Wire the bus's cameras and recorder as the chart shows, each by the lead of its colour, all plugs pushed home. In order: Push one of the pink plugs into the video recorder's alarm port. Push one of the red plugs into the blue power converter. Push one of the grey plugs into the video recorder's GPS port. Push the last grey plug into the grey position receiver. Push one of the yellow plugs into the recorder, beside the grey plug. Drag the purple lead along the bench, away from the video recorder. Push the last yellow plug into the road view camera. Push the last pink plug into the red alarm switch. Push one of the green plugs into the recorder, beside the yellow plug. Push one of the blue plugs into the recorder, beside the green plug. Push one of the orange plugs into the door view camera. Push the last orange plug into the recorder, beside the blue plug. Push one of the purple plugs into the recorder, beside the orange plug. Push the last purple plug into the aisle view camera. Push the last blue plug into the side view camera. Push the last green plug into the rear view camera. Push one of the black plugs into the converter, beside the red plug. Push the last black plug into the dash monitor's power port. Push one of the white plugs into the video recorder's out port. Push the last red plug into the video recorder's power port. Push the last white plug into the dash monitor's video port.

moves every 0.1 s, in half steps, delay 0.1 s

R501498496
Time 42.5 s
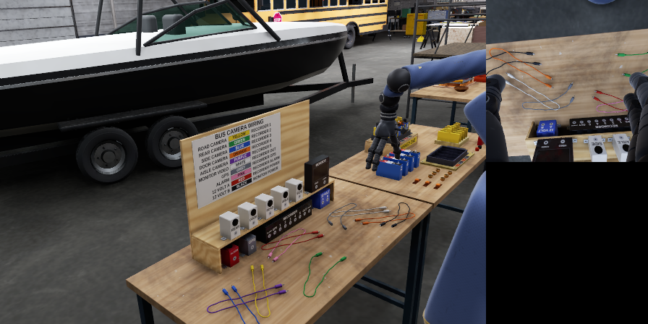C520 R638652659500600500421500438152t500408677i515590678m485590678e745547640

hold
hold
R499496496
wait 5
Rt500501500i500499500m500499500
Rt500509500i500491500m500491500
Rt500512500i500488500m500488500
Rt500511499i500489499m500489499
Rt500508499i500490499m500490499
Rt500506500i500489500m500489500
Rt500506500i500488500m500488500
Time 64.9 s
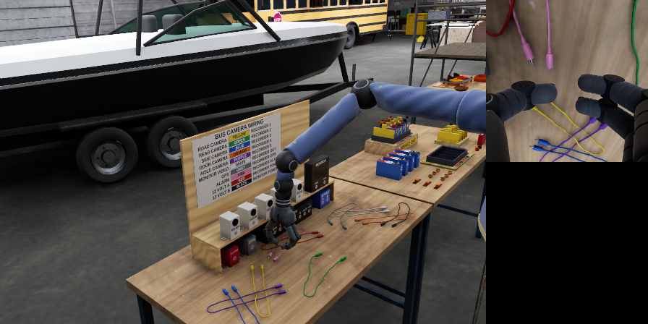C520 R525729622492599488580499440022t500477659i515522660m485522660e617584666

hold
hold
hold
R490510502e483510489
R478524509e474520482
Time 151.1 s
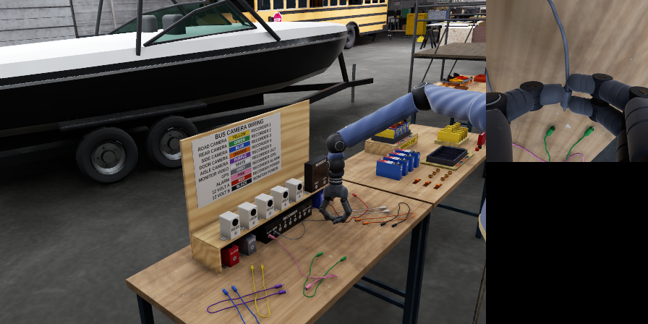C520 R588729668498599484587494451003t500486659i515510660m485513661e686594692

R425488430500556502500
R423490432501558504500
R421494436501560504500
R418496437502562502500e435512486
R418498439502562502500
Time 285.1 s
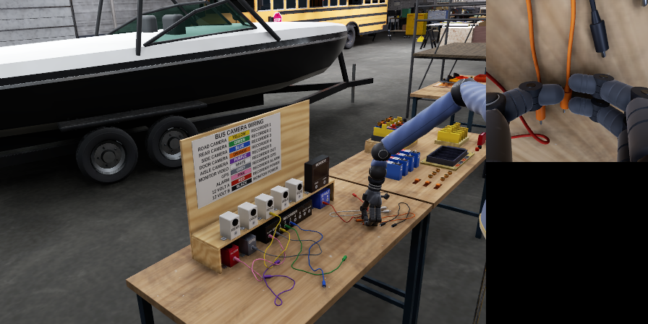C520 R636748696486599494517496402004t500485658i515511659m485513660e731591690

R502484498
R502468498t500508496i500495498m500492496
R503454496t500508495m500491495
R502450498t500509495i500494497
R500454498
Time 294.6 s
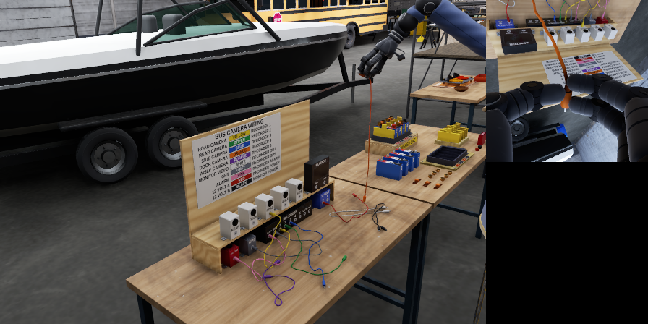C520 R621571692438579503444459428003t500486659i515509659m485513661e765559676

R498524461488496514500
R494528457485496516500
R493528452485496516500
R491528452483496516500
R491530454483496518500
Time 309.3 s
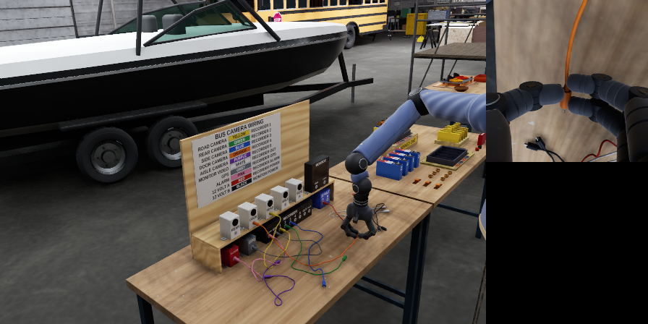C520 R611737649502599516415493552003t500485659i515509659m485512660e685599692

R477468517502482502500
R455464532503464505500
R439472545503446507500
R429480554503436509500
R427486558502432510500e532488505
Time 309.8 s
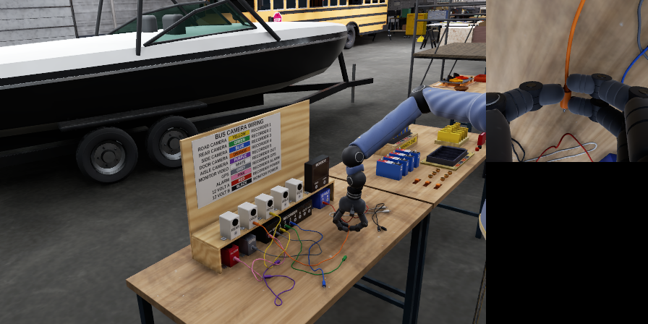C520 R596730660490598516401488512003t500485659i515509659m485512660e689596693

R427496558500430512500e528492502
R425502558500428512500e524494504
R424508561498428512500
R424514561496430512500
R422522563496436512500
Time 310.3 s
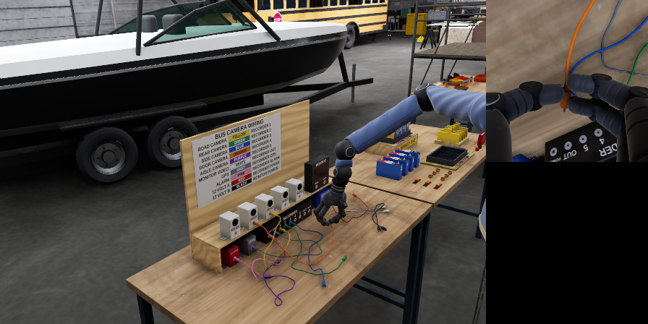C520 R578732674477597505411481458003t500485659i515509659m485512660e691595693

R422528563496442512500
R424530559497454510500e443514491
R435528553497468506500e437514489
R452520539499482504500e445512490
R470514524500492502500
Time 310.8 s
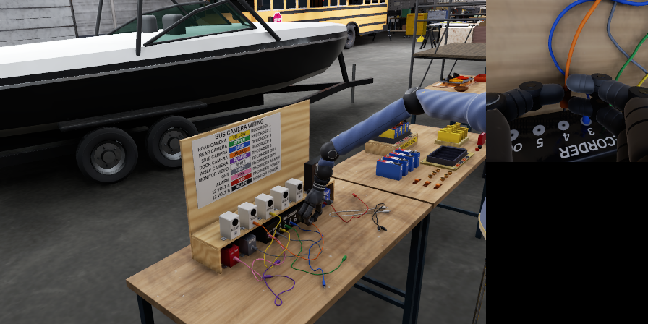C520 R560740689472596492433475430003t500485659i515509659m485512660e678598691

R488504510
hold
hold
hold
R496494501
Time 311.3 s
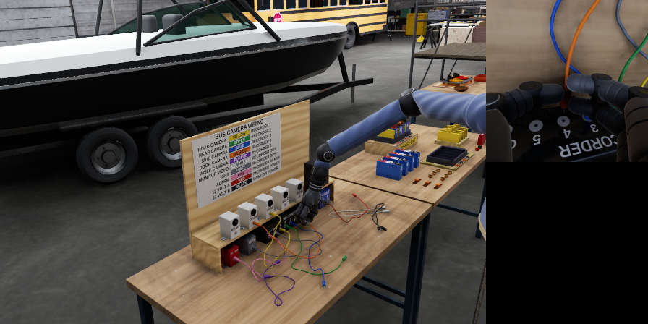C520 R559741690472596492434474429003t500485659i515509659m485512661e676599690

R489490506
R486490510
R489494508
R491500507
R493502507
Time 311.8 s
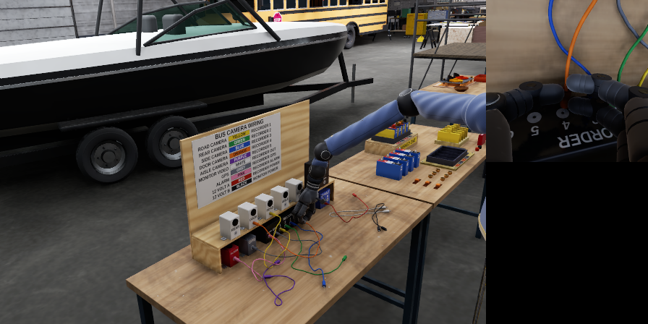C520 R555741693472596492434474429003t500485659i515509659m485512661e673599690

R493500507
R493496505
R493496503
hold
hold
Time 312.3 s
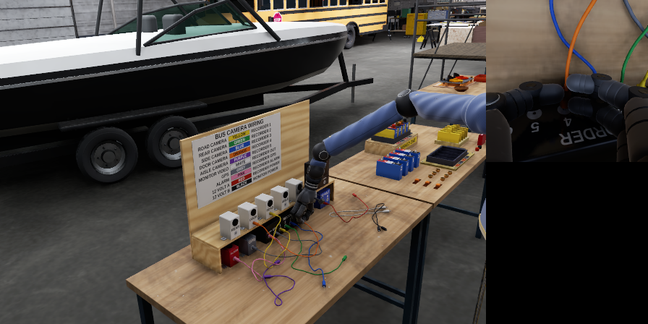C520 R554741695472596492434474429003t500485659i515509659m485512660e671599690

hold
R495494503
R493494505
R489494508
R486494512
R484494512
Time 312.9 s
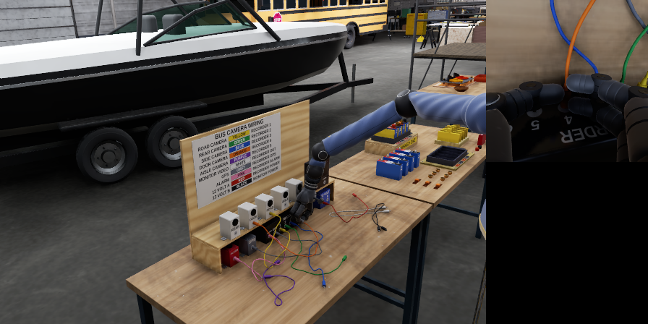C520 R553741696472596492434474429003t500485659i515508659m485512661e670600689

R484494512
R484494512502500502500
R484494514
hold
hold
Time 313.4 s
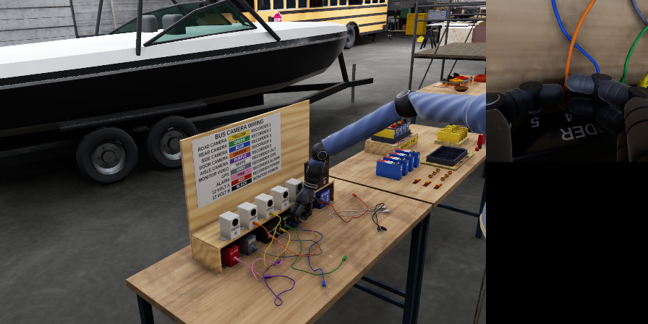C520 R553741696471595492435474429003t500485659i515509659m485512661e669600689

R489492508t500513492i500492496m500488494
R493492505t500505496i500500498m500496496
R496492501t500496499i500510501m500506499
R496492499t500492500i500512501m500509499
R496492497t500491501i500512502m500510501
R499488494i500506501m500510502
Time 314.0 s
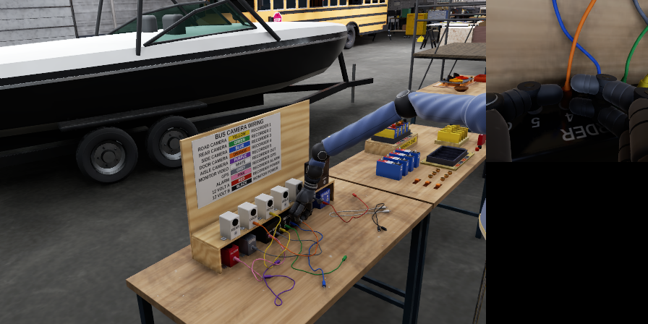C520 R553742696471595492435475429017t500478659i515520660m485515658e671600689

R507478483t500498500i500502500m500510502
R517466468500498500500m500510502
R524454445500496498500t500501500m500504501
R520446422500494498500m500498500e515478506
R510444408500490498500m500496500e506476503
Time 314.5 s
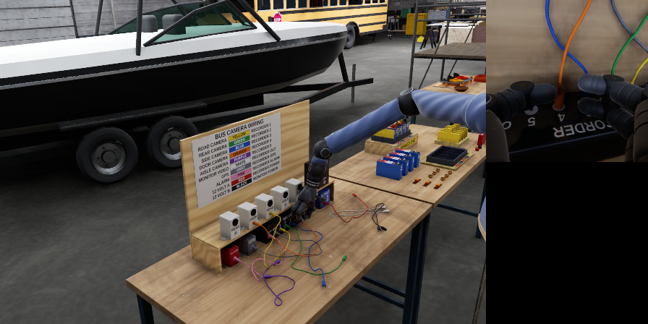C520 R556735688471595492436475428024t500477659i515521660m485525660e677596691

R498446403500488498500
R487450399503486496500
R481456398503484496500
R471456395503480496500e449488490
R471460399503480496500e443488487
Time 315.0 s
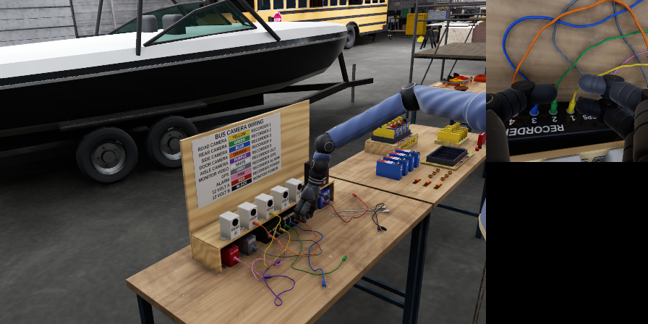C520 R554722663474596491444477420022t500477659i515521660m485522660e672592690

R465462396503478496500e436486484
R462466399503478496500e428488479
R457472398505476497500e419492476
R452476400505476497500e415494471
R450484402505474497500e406498466
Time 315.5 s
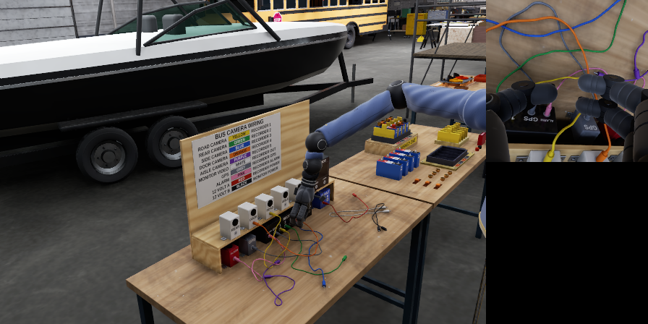C520 R544715638478597490461482410022t500477659i515521660m485522660e652589685

R443482405504474499500e403492459
R441496406504472499500e398498452
R437502408506470499500
R434518413506468499500
R429524421506470499500
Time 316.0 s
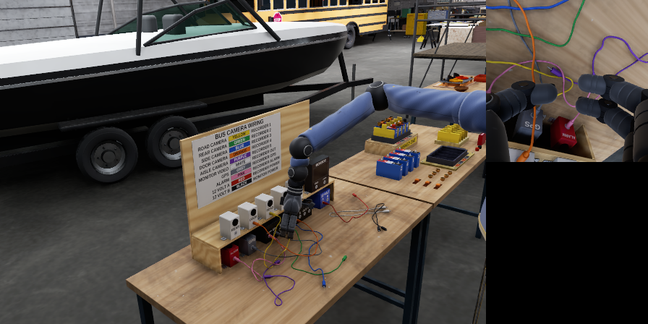C520 R528714614483598489485487402022t500477659i515521660m485522660e627588672

R429538431506470499500e403520431
R430550439506472501500e406520427
R436556456506476503500e425532436
R446556470506482503500e442536445
R466548483504488503500
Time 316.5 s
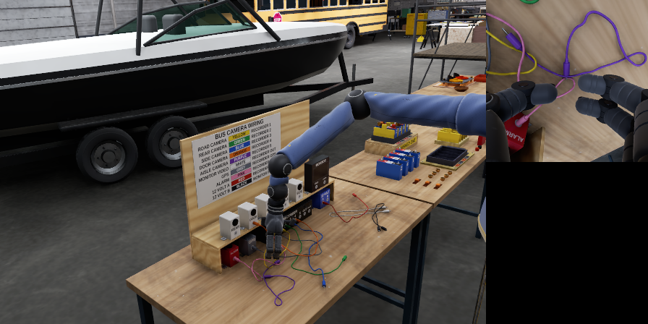C520 R510727599487599491509492401022t500477659i515521660m485522660e605594655

R483532493502494502500
R496516499
hold
hold
R503496496
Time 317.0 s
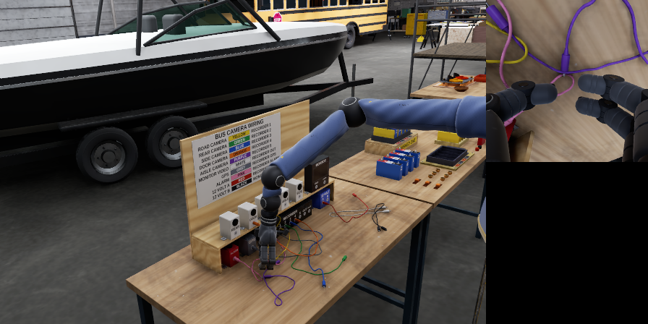C520 R506733598486599491514493401022t500477659i515521660m485522660e603597652

hold
R507504497
R514516498500502500500
R524530500500504500500
R526540500500504500500
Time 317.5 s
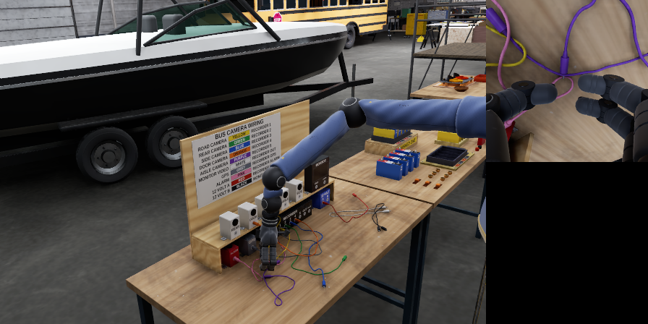C520 R508736598486599491513493401022t500477659i515521660m485522660e604599653

R522544499
R514542498500502500500
R508532499e493520491
R505522497
R503512496
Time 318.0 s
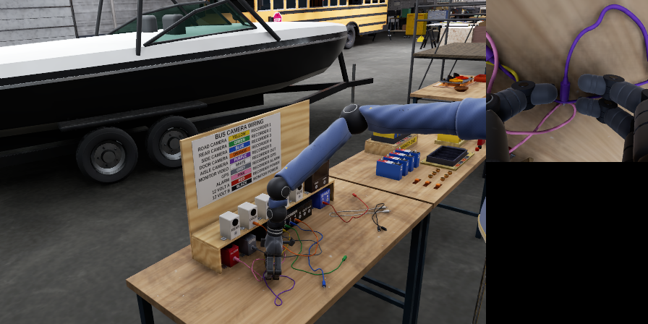C520 R512746598487599491510493401022t500477659i515521660m485522660e604604653

R503508496
R502504498
hold
hold
R500496498t500504500i500495500m500495500
R501494496
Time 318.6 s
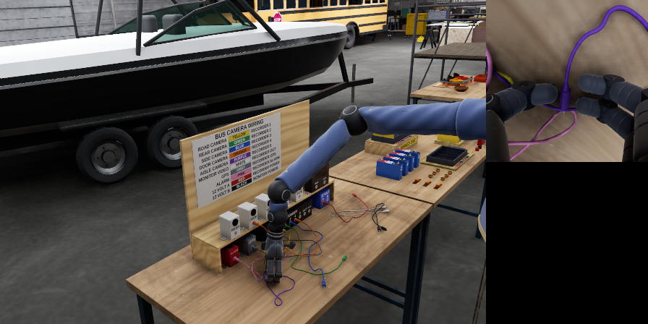C520 R512748598486599491511493401021t500478658i515521660m485521660e604605652

Ri500495500m500495500
R500496498t500503500i500495500m500495500
Rt500503500
Rt500503500
Rt500501499i500498499m500497499
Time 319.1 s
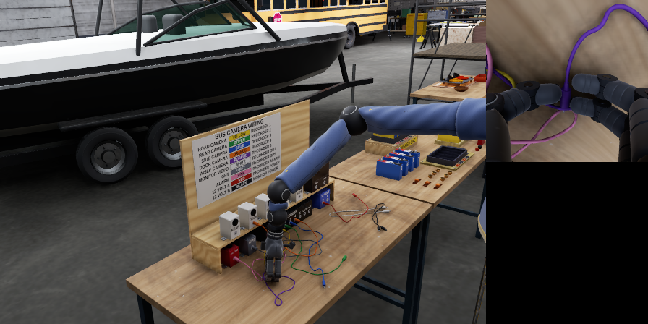C520 R512748598486599491511493401008t500483659i515514660m485514660e604605652

Rt500506497i500495498m500494497
Rt500503498i500497499m500496498
Rt500502499m500497499
Rt500503499i500498500
Ri500497499m500496498
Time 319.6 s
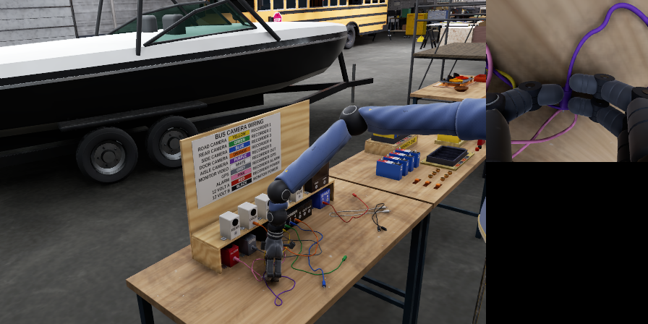C520 R512748598486599491511493401005t500484658i515512659m485512660e604605652

Rt500504498
Rt500505498i500496498m500495498
Rt500505497m500494498
R505496497t500506497i500495498
R509494497m500493497
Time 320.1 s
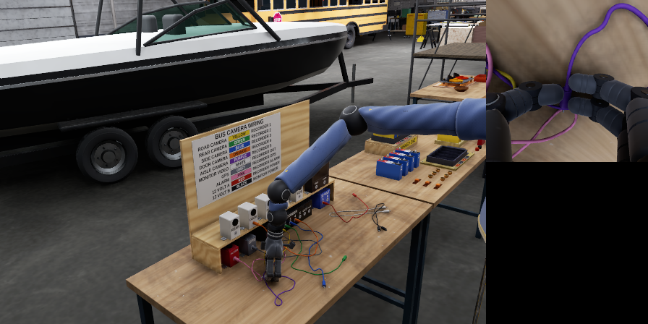C520 R512748598486599491511493401004t500485658i515511660m485512660e604605652

R514492498t500507496
R518492501t500508496i500494497m500492496
R518490501
R518484501t500509495i500494497
R514470498
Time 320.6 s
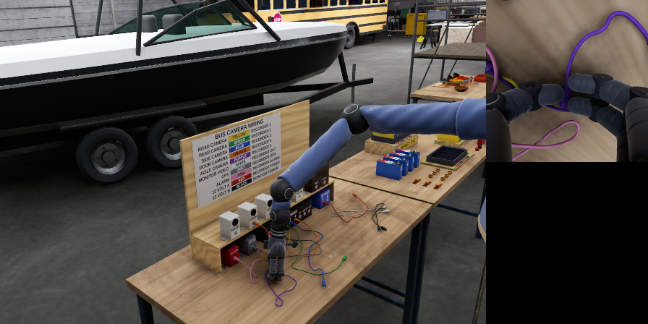C520 R515746598486599491511493401004t500485659i515510660m485512661e607604655

R510458498t500510494i500493496m500490495
R507454497
R504456499
R504472499t500511494i500492496m500489495
R502488498
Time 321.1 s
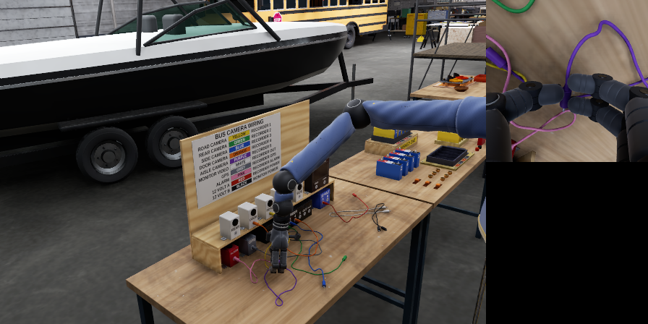C520 R517737598486599491510493401003t500485659i515510660m485512661e609599658

Rt500512493i500491496m500488494
Rt500513492i500491495m500488493
hold
R501494496t500514491i500490494m500487492
R499474494500502500500e494484497
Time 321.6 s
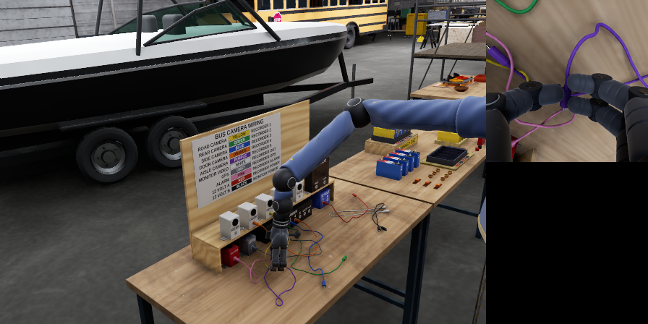C520 R517737598486599491510493401003t500485659i515509660m485512661e609599658

R496450487500504500500
R487420476498508500500t500515491i500489494m500486492
R481400465496512499500
R474386458496516501500
R472384455494518501500
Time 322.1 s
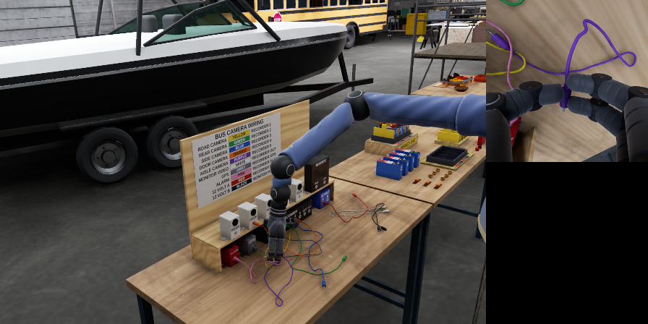C520 R513717592485598490502490400003t500485659i515509660m485512661e608590658

R471384451494520499500e482450483
R469386451494522499500e480448483
R467386449494522501500e479452479
R471390449492522501500e483462481
R471386449491524503500e485460482
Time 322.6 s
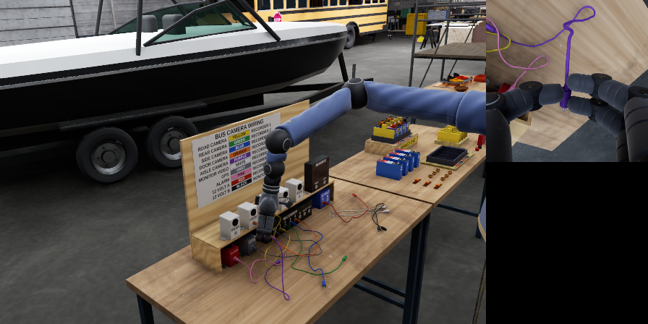C520 R505688580482597487483484403003t500485659i515509660m485512661e605577654

R469388451491524503500e485458480
R469388451491524503500
R469384449493524503500
R471388449493524503500
R471386449493524503500e478456468
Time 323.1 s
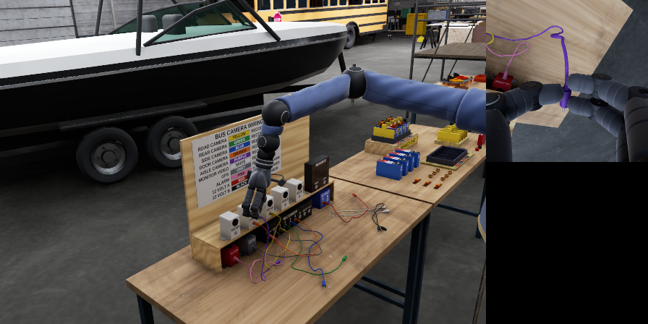C520 R496659568476596485463477410003t500485659i515509660m485512661e601565649

R471388451493522503500e479454466
R471386451493522505500e481450465
R473386453495520505500e481452463
R475382454495520505500e484446461
R477382454495518503500
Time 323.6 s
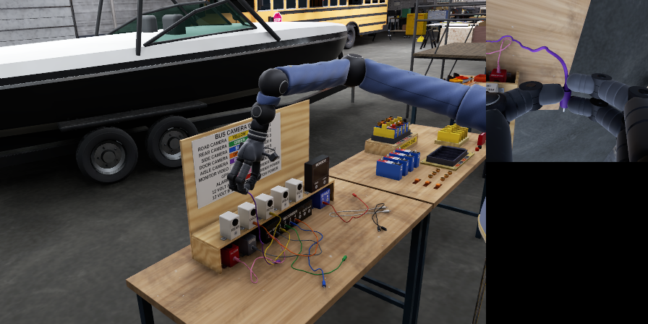C520 R488629556469594485447470421003t500485659i515509660m485512661e596551639

R476384458495516503500
R478382460497514504500
R481380465497514504500e493436454
R488386470498510502500e507408453
R493398479500506502500e523392455
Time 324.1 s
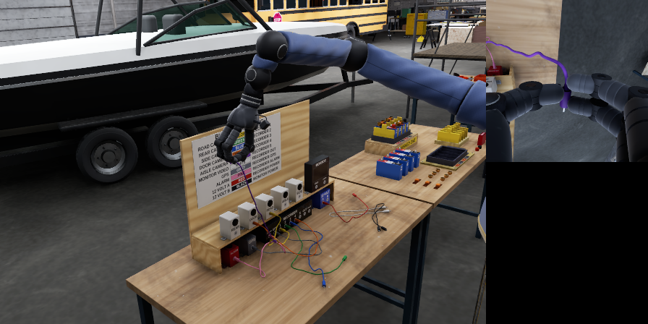C520 R482600547465593487438467429003t500485659i515509660m485512661e595533628

R496420487e526406461
R501448492e520436473
R500476498e510470485
hold
R500500498
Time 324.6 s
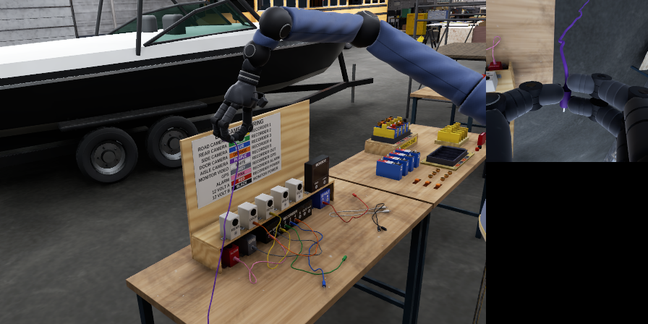C520 R482588546464593487438466429003t500485659i515509660m485512661e600517622

hold
hold
R505496495
R507496495
R507498495
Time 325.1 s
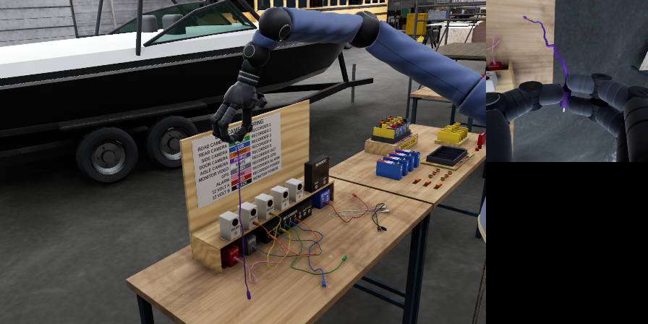C520 R482588546464593487438466429003t500485659i515509660m485512661e600517622

hold
hold
hold
hold
hold
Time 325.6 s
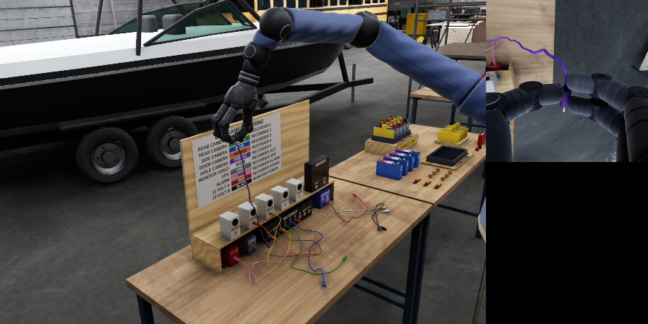C520 R482589546464593487438466429003t500485659i515509660m485512661e600517622

hold
R503496496
hold
hold
hold
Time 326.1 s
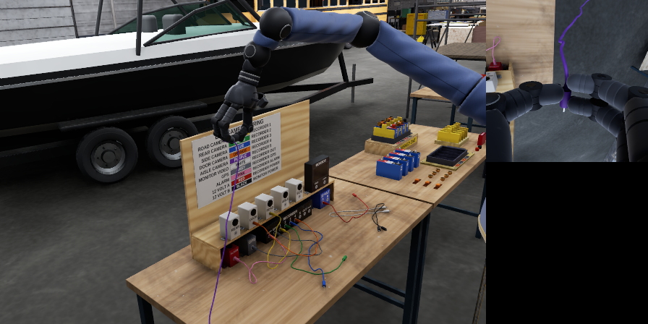C520 R482588546464593487438466429003t500485659i515509660m485512661e600517622

hold
hold
hold
hold
hold
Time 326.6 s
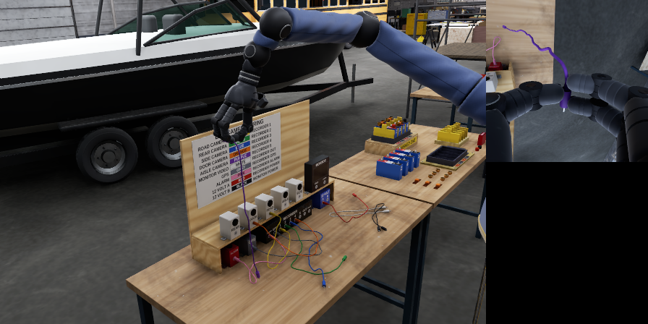C520 R482588546464593487438466429003t500485659i515509660m485512661e600517622

hold
hold
hold
hold
hold
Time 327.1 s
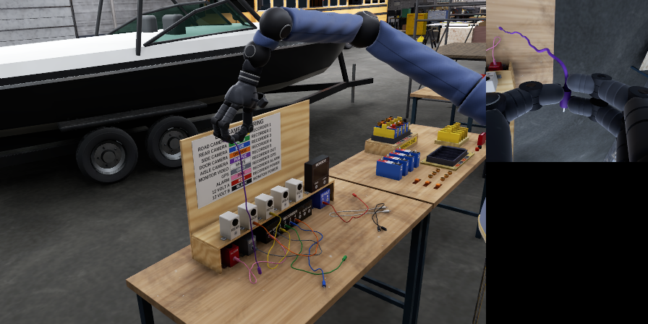C520 R482588546464593487438466429003t500485659i515509660m485512661e600517622

hold
hold
hold
hold
hold
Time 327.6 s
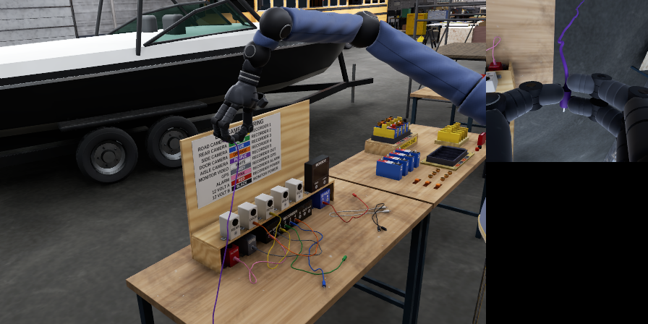C520 R482588546464593487438466429003t500485659i515509660m485512661e600517622

hold
hold
hold
hold
hold
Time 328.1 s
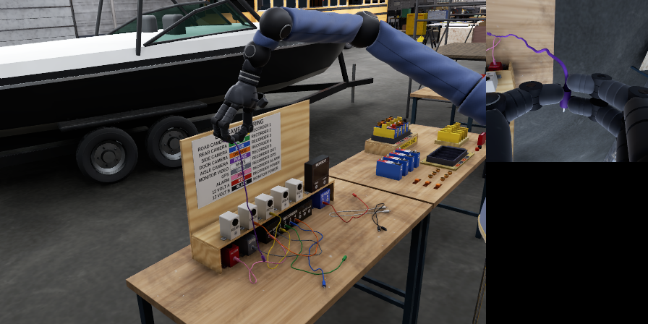C520 R482588546464593487438466429003t500485659i515509660m485512661e600517622

hold
hold
hold
hold
hold
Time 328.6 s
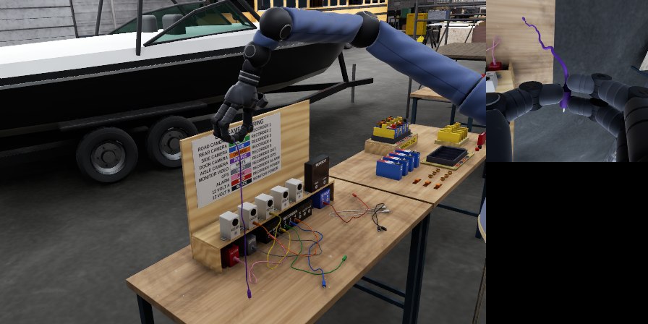C520 R482588546464593487438466429003t500485659i515509660m485512661e600517622

hold
hold
hold
hold
hold
